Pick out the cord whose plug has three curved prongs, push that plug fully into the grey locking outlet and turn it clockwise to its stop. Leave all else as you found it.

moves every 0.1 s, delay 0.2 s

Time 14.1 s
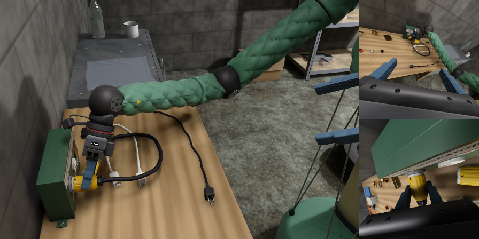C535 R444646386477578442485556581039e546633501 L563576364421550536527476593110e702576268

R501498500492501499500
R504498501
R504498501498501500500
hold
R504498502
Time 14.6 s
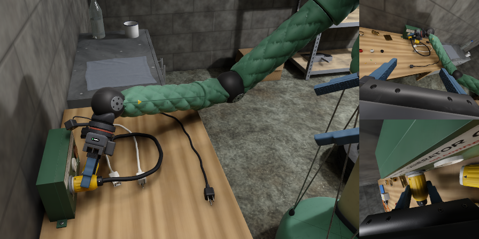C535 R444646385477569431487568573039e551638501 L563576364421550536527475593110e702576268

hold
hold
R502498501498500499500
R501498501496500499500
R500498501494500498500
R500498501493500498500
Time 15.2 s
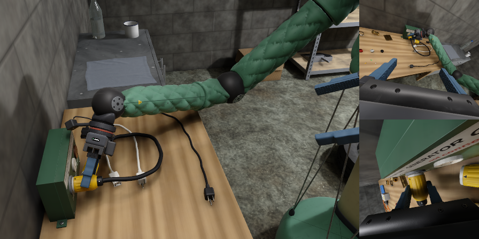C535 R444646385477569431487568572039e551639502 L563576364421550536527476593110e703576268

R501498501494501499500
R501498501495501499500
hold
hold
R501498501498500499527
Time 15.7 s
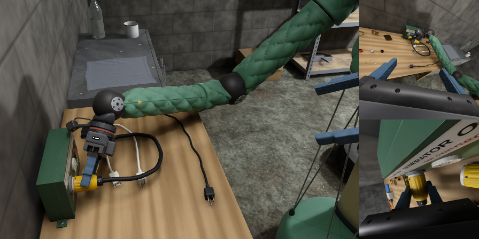C535 R444646385478564426488573567039e553641502 L563576364421550536527476593110e702576268

hold
hold
hold
R501497502499500500504
R503491508
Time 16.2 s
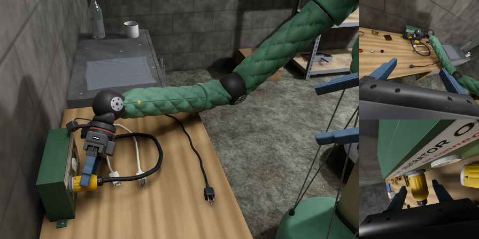C535 R444646385479563425488574566066e553641501 L563576364421550536527476593110e702576268

R506484516500500500507
R508478522504500501500
R510474523509500502507
R512472521513500503500
R513472519514500503504e485485508
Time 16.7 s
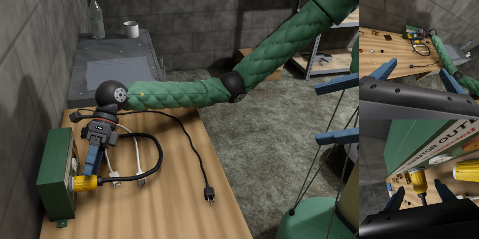C535 R446640391478564426488573567077e553641507 L563576364421550536527476593110e702576268

R513472516515499503500e484483504
R513471513515499502500e482480501
R511476511512500502500
R508482508509500502500
R505490505
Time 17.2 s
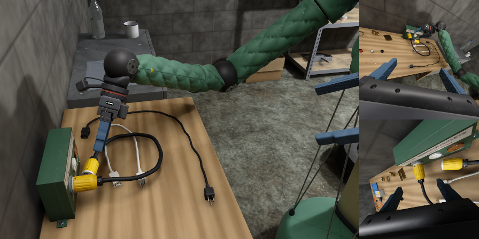C535 R452626400474580445484553584088e546634514 L563576364421550536527476593110e703576268

hold
hold
hold
hold
hold
R501498501501500500500
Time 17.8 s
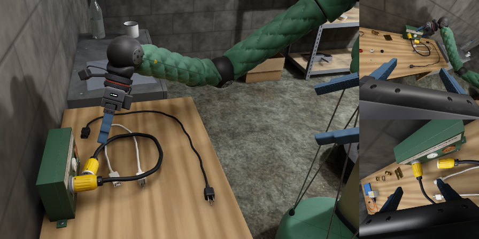C535 R454621402473583452483545588088e543630515 L563576364421550536527476593110e702576268

hold
R500498501
hold
hold
hold
hold
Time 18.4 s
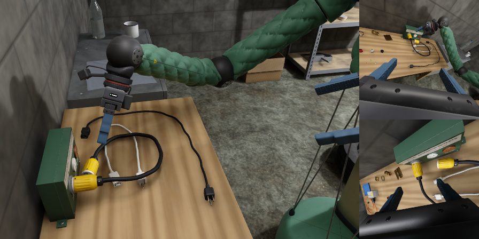C535 R454621402473584453483544588088e543630515 L563576364421550536527476593110e703576268

hold
hold
hold
hold
hold
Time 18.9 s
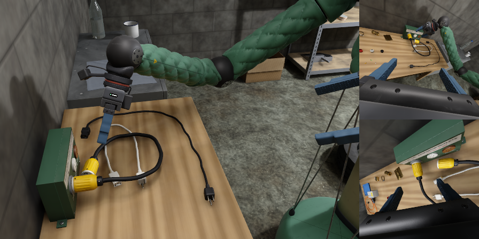C535 R454621402473584453483545588088e543630515 L563576364421550536527476593110e703576268

done
